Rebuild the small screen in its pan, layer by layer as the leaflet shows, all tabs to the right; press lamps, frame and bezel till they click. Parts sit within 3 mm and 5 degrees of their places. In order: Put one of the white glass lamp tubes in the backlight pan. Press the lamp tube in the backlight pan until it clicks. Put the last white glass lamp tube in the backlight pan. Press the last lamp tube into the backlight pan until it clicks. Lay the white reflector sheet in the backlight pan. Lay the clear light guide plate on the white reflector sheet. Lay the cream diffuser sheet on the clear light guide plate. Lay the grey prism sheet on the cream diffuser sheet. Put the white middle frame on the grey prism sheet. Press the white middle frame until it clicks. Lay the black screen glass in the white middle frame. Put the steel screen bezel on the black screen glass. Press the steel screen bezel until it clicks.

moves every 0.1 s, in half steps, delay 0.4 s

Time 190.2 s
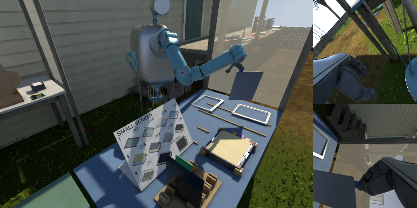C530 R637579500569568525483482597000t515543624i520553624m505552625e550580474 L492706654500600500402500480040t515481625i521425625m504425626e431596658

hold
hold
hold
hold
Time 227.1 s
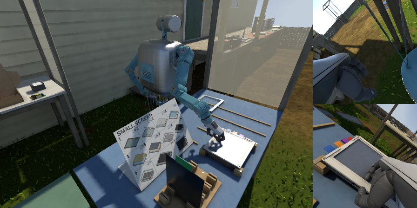C530 R583666429504598517570509429015t517526607i517567609m506545564e537620503 L486735658500600500411500454040t515481625i521425625m504425626e428625652

R500480500
R504472497498500500500
R509468492496500501500
R528472477492498501500
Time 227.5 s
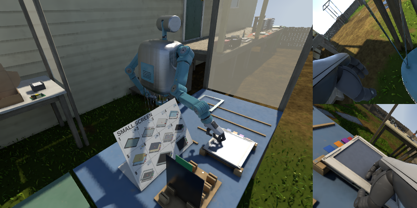C530 R583666429504598517570509429019t516523607i517570608m506543572e537620503 L486735658500600500411500454040t515481625i521425625m504425626e428625652

R546480461486498502500
R554486452482498503500
R554488452482498503500
R547488459484498503500
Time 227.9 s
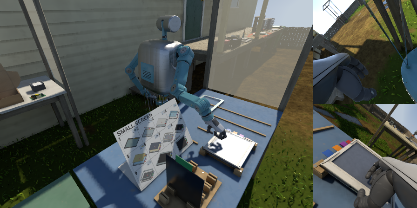C530 R585660428504599515570508429019t516523607i517570608m506544574e538618501 L486735658500600500411500454040t515481625i521425625m504425626e428625652

R537490469488500502500
R521494482492500501500
hold
hold
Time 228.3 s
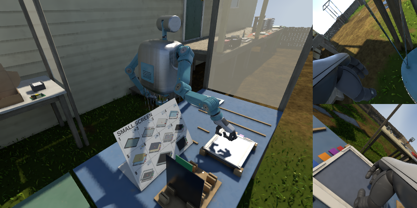C530 R596657418502600503572501430019t516523607i517570608m506544574e547614495 L486735658500600500411500454040t515481625i521425625m504425626e428625652

hold
hold
Rt501496505i499508504m499501505
Rt501481513i499527508m498510522
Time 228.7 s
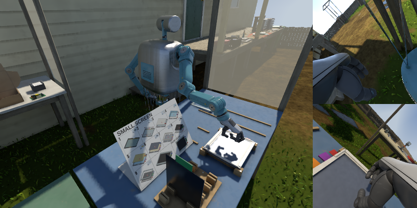C530 R600656414501600499572499430019t516523607i517570608m506544574e549612494 L486735658500600500411500454040t515481625i521425625m504425626e428625652

Rt501462512i502546504m497545540
Rt498449497i504545497m498577530
Rt497460489i505530492m498575510
Rt497477486i504516493m502547493
Rt499492492i502507496
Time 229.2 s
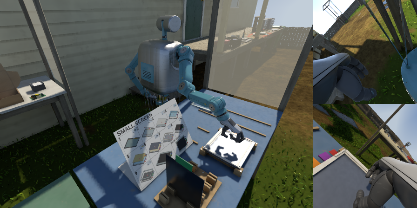C530 R600656414501600499572499430041t517512616i515588615m506548589e549613494 L486735658500600500411500454040t515481625i521425625m504425626e428625652

hold
R500504498
R500522498
R502538498
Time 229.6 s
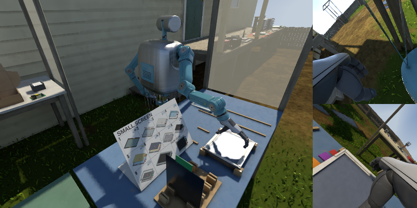C530 R600656414501600499572499430096t515465608i521628608m503628610e549613494 L486735658500600500411500454040t515481625i521425625m504425626e428625652

R502542500
R502536500
R500528500
R500522500
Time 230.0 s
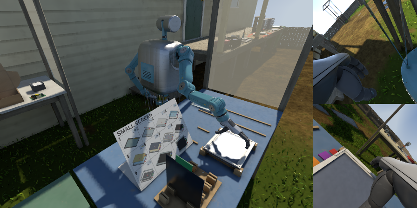C530 R599659414501600499572499430096t515464607i521630607m504630608e550613494 L486735658500600500411500454040t515481625i521425625m504425626e428625652

R500520500
R498526500
R498532500t501500500
R496538503
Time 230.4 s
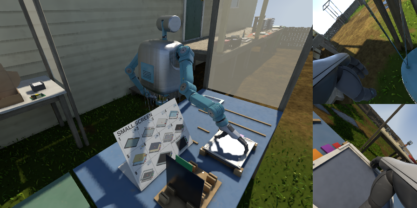C530 R600666414501600498572498430096t515464606i521630607m504630608e552614495 L486735658500600500411500454040t515481625i521425625m504425626e428625652

R496538503t501501501
R494532503t501501502m500499503
R494514503t502501502
R494496503t502502503m500498504
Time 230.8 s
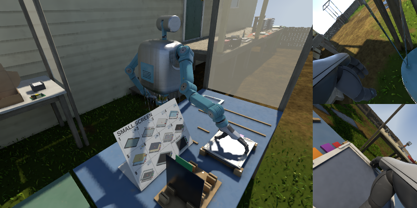C530 R600667413501600497572497430096t514463605i521630607m504631606e553614494 L486736658500600500411500454040t515481625i521425625m504425626e429625652

R494476503
R496458503m499497503
R498450502t500500499m500499500
R500456500t499499499m500500499e497492494
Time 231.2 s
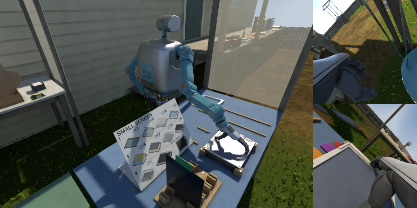C530 R600666413501600498572498430096t515463606i521630607m504632607e552614494 L486736658500600500411500454040t515481625i521425625m504425626e429625652

R500476498m500501498
R502492500
hold
hold
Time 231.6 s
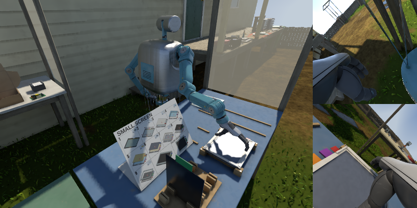C530 R600658414501600498572498430096t516464607i521630607m504629610e549613494 L486735658500600500411500454040t515481625i521425625m504425626e428625652

R500500500
Rt500502502i500497503m500499501
Rt501508508i500490510m500493506
Rt500516513i500485513m500485513
Rt500519513i500481513m500482514
Rt503516509m500487509
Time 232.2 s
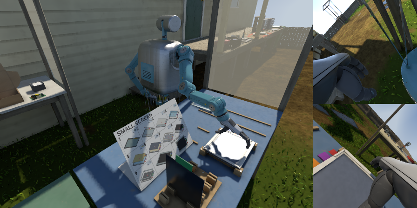C530 R600656414501600499572499430096t515464607i521630607m504631608e549612494 L486735658500600500411500454040t515481625i521425625m504425626e429625652

Rt500510505i500490505m500488506
Rm500493503
hold
hold
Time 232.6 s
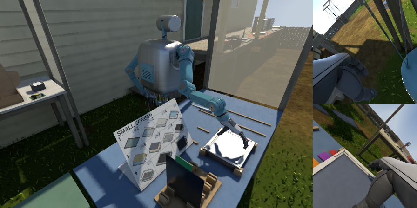C530 R600656414501600499572499430096t515480620i521613621m504615622e549612494 L486735658500600500411500454040t515481625i521425625m504425626e429625652

R500480500t499508502i500497501m500497500
R500458500t500514502i500492501m500492500
R500440500t500516501i500488501m500488500
R500434500t500512500i500487500m500488500
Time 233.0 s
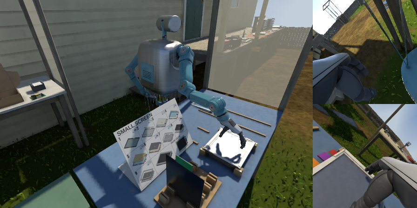C530 R600656414501600499572499430096t516488623i521606624m504606625e549612494 L486735658500600500411500454040t515481625i521425625m504425626e429625652

R500440500t500510500i500489500m500488500
R500454500t500512500i500488500m500488500
R500476500t500514500i500488500m500488500
R500492500t500512500i500488500m500488500
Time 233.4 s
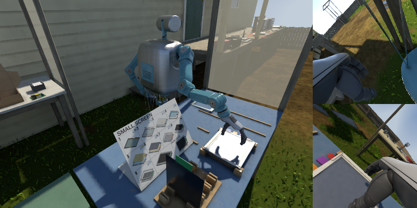C530 R600647414501600499572499430078t516503625i521595626m504597625e547609492 L486735658500600500411500454040t515481625i521425625m504425626e429625652

Rt500509500i500488500m500488500
Rt500508500i500489500m500488500
Rt500503499i500497499m500498499
Rt501517495i500489497m500494498
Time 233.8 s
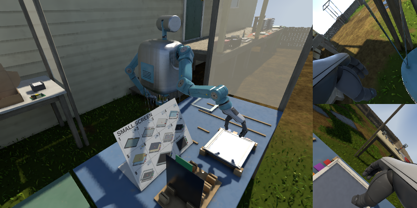C530 R600639414501600499572499430050t515517625i521580625m504582625e547607490 L486735658500600500411500454040t515481625i521425625m504425626e429625652

Rt500500499i500499500m500499500
R500494500t501511497i500492498m500494499e500490498 L500492500e498494498
R500480500t499494502i500503501m500500501e493474495 L500478502e497480496
R500466498t500501500i500499500m500499500e488458492 L500464502e497466494
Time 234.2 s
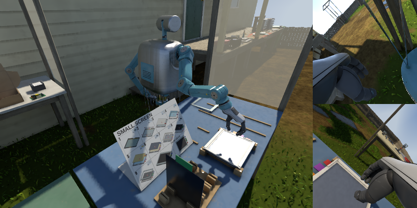C530 R600639414501600499572499430028t515527623i521568624m504571625e547607490 L486735658500600500411500454040t515481625i521425625m504425626e429625652

R500454498t501511497i500492498m500496499e486448492 L502454500e494458491
R500444500502500500500t500500501i500500501m500499500e486446490 L502444498e488452490
R500448500t499493502i500504502e488450492 L500450498e490454490
R500458500t499489503i500507502m500502501e491456496 L498458500e496460491
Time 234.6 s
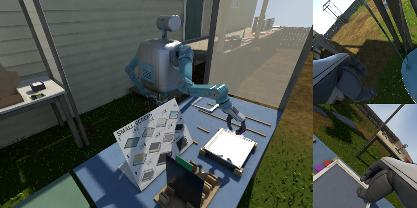C530 R600636414501600499572499430020t516531623i521565624m504568625e545602490 L486732658500600500411500454040t515481625i521425625m504425626e428621652

R500458500e491456496 L500458500e498460490
R500458500e491456497 L500458500e498460490
R500460500e491456497 L500460500e498460490
R500458500e491456496 L500460500e498460488
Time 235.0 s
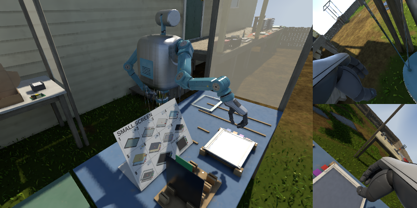C530 R600625414501600500572499430021t515530624i521565625m504566625e543591488 L486721658500600500411500454040t515481625i521425625m504425626e426611650

R500458500e491456496 L500458500e498460486
R500464500e491458497 L500462500e501462484
R500474500e492462499 L500474498e509470482
R500486500e492476499 L500488498e507484482
